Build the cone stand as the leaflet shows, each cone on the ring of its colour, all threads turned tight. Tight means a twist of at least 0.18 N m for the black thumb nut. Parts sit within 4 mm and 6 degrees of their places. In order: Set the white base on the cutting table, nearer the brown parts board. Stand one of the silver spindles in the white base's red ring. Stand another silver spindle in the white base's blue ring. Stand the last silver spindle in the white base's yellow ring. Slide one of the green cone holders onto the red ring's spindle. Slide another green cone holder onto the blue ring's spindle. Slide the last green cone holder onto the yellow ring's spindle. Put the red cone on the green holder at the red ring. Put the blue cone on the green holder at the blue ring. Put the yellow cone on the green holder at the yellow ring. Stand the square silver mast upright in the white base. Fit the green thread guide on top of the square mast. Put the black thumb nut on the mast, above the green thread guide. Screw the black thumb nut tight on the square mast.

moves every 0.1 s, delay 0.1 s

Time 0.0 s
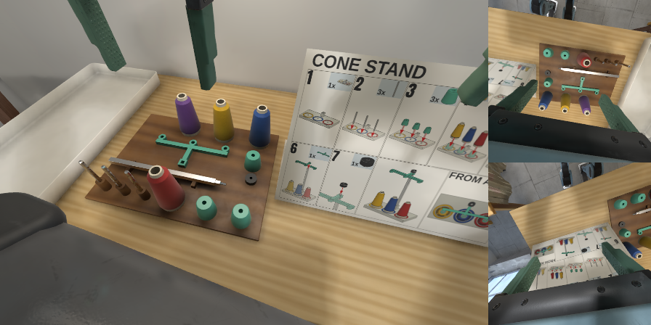C553 R556527282500600500405500532110e612499237 L473533308501600500405501532110e400504307 E519553

hold
R500498500e501503503 L500498500
R500493499e501507510 L500493500e503503505
R500487499e501506514 L500486499e505502508
R500481500e499501514 L500481500e506496507
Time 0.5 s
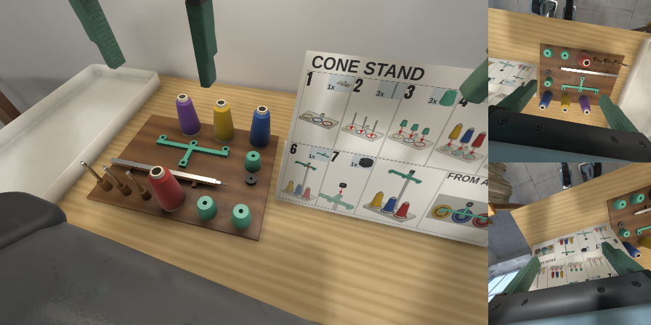C553 R556527282500600500405500532110e613502239 L473533309501600500405501532110e401506308 E519553

R500476500e497494511 L500476499501500500500e506491505
R499474499501500499500e496486506 L500474499e506488504
R499475499e497480500 L500475500e504485502
R500477499e498478497 L500477500e503484500
